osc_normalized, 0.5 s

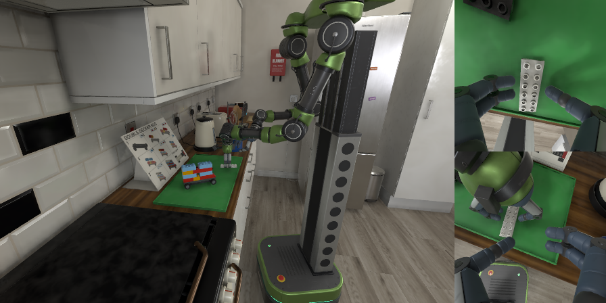R 393 -139 1005, 67 -3 -74, 16 -97 18, 43, tips 0 -31 130, 12 30 131, -12 29 131. L 457 -89 925, 0 0 -100, -8 -100 0, 43, tips 0 30 129, 12 -29 130, -12 -29 131. Base. Camera 557 1092 1460, -8 -93 -35, -100 9 0

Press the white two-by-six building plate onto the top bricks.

[0.000, 0.000, 0.000, 0.000, 0.000, 0.000, 0.31, 0.000, 0.000, 0.000, 0.000, 0.000, 0.000, 0.000, 0.000, 0.000, 0.001, 0.000, -0.007, 0.000, 0.000, 0.000, 0.95, 0.000, -0.079, -0.012, 0.000, 0.068, -0.009, 0.000, 0.071, -0.008, 0.000, 0.000, 0.000]
